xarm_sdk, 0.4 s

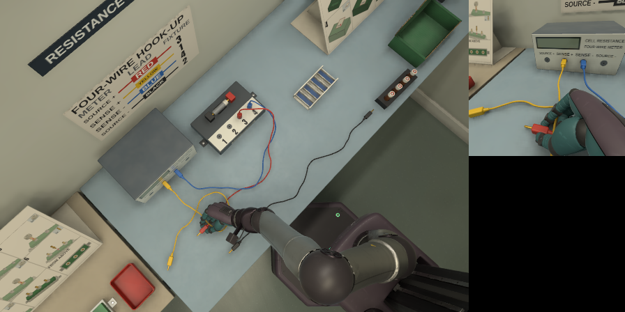R 483 299 14, 3 64 -77, 100 -5 0, 2, tips 16 34 125, 16 58 127, 6 44 68, -10 40 60, -21 40 54. Base. Camera 406 242 1160, 15 -16 -98, -72 -69 0
arm.set_servo_cartesian([483.4, 299.3, 14.4, 180.0, -39.7, 87.1])
arm.set_gripper_position(16)
arm.move_thumb(16.0, 34.0, 125.2)
arm.move_index(16.1, 57.7, 126.6)
arm.move_middle(6.2, 44.0, 67.7)
arm.move_ring(-9.6, 40.0, 60.4)
arm.move_little(-21.1, 39.6, 54.5)
base.move(0.0, 0.0, 0.0)

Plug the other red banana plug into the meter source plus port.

arm.set_servo_cartesian([484.3, 300.0, 23.5, 180.1, -39.6, 86.0])
arm.set_gripper_position(0)
arm.move_thumb(16.9, 53.8, 118.6)
arm.move_index(19.7, 37.5, 119.2)
arm.move_middle(6.2, 44.1, 63.8)
arm.move_ring(-9.6, 40.6, 57.8)
arm.move_little(-21.3, 41.0, 51.4)
base.move(-0.1, 0.0, 0.0)
